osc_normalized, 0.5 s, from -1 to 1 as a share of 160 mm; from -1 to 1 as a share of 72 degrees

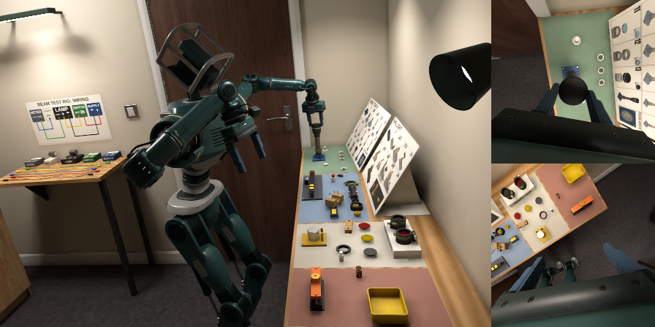R 355 -308 362, 28 -4 -96, -14 -99 0, 110. L 326 671 199, 2 18 -98, 99 -14 0, 52. Base. Camera 759 -1244 723, -39 86 -34, 92 36 -14

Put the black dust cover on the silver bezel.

[0.000, 0.000, 0.000, 0.000, 0.000, 0.000, -1.00, 0.005, -0.004, 0.001, 0.000, 0.000, 0.000, -0.14, 0.000, 0.000, 0.000]
